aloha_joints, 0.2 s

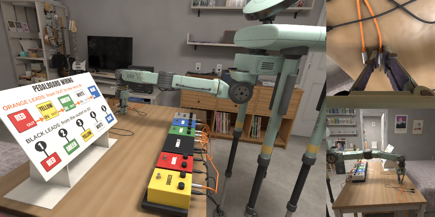R joints 8 95 102 41 -102 -86 -92, 842 -331 781, 0 0 -100, -69 73 0, 12. Torso joints 601. Base. Camera 674 851 1216, -9 -94 -33, -100 7 5
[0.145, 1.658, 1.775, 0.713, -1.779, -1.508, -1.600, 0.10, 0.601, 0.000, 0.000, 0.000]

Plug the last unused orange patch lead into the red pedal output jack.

[0.147, 1.687, 1.753, 0.705, -1.781, -1.545, -1.597, 0.00, 0.601, 0.000, 0.000, 0.000]
